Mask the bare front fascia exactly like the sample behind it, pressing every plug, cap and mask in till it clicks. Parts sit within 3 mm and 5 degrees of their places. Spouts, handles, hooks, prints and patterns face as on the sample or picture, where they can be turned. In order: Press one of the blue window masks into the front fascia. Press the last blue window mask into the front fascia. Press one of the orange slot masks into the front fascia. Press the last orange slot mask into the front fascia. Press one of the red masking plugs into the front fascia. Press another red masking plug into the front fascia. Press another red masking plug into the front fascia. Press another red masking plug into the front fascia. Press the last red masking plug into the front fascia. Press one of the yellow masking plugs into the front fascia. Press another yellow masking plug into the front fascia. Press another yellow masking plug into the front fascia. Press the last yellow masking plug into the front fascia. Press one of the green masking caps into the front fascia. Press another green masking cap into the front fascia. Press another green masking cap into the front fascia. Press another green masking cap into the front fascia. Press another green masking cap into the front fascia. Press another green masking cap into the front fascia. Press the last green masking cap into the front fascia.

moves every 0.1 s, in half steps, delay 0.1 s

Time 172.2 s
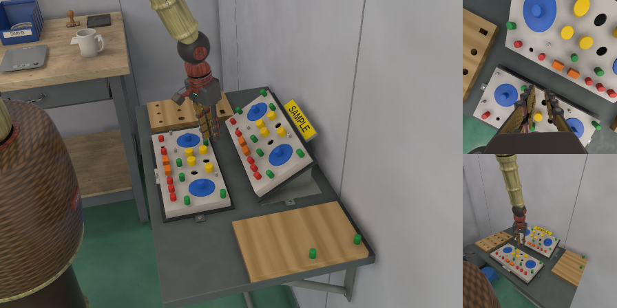C536 R478682529510599510569500427021e427523494

R550494407
R550496407496500502500
R552496409496502502500
R555496408496502502500
R552496406496500502500
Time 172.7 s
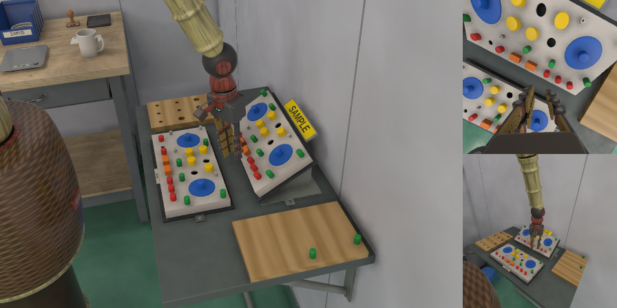C536 R494681503507599508568501427026e435523479

R550496407496500502500
R552496409
R552498409496500502500
R550498407
R553498407496500502500
